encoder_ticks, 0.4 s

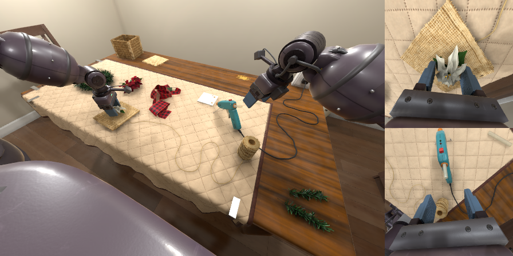R joints 94 42 -55 98 -107 86 17, 702 6 195, 18 25 -95, 82 -58 0, 62. L joints 63 109 -77 102 98 -45 -45, 523 601 47, 6 4 -100, -82 -56 -7, 54. Torso joints 132. Camera 270 35 471, 58 30 -76, 46 -89 0
3121,2524,1426,3165,829,3022,2246,62,2766,3286,1172,3209,3164,1535,1535,54,132

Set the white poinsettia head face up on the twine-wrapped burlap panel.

3121,2523,1426,3163,829,3022,2245,62,2752,3260,1166,3191,3147,1554,1543,52,132
